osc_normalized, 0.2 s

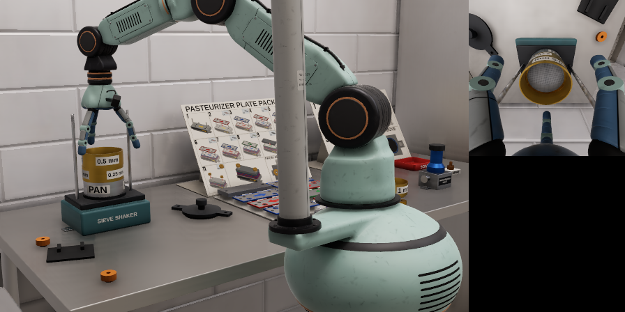R 562 284 209, 0 0 -100, 51 86 0, 142, tips 0 -81 147, 71 41 147, -71 41 147. Base. Camera -771 842 460, 80 -57 -20, -59 -81 0

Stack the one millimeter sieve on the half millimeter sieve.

[-0.250, -0.004, 0.070, 0.000, 0.000, 0.000, -1.00, 0.000, 0.000, 0.000, 0.000, 0.000, 0.000, 0.000, 0.000, 0.000, 0.000, 0.000, 0.000]
